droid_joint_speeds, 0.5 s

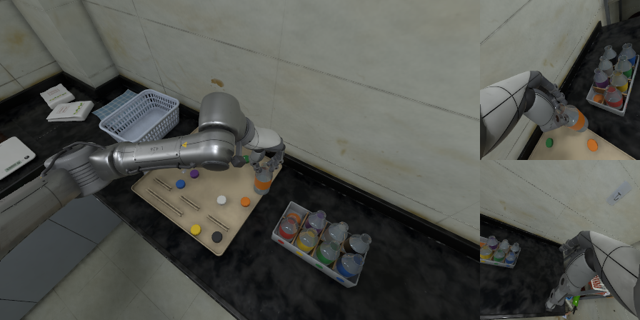R joints 81 56 -44 100 -113 96 -126, 631 -151 1206, 0 0 -100, 100 0 0, 104, tips 9 -10 133, 25 112 135, 7 113 135, -11 113 131. L joints 39 53 -29 106 50 -76 29, 697 315 983, -1 0 -100, -97 25 1, 18, tips 15 -31 134, 26 -64 136, 6 -66 135, -11 -46 60. Torso joints 746. Base. Camera 451 71 1470, 33 50 -80, 81 -58 -3

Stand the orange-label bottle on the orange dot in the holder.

[0.00, 0.00, 0.00, 0.00, 0.00, 0.00, 0.00, 0.00, 0.000, 0.000, 0.000, 0.000, 0.000, 0.000, 0.000, 0.000, 0.000, 0.000, 0.000, 0.000, 0.32, -0.34, -0.22, -0.29, -0.01, 0.03, -0.16, 0.97, 0.000, -0.002, 0.000, 0.000, 0.000, 0.000, 0.000, 0.000, 0.000, 0.000, 0.000, 0.000, 0.000, 0.000, 0.000, 0.000]
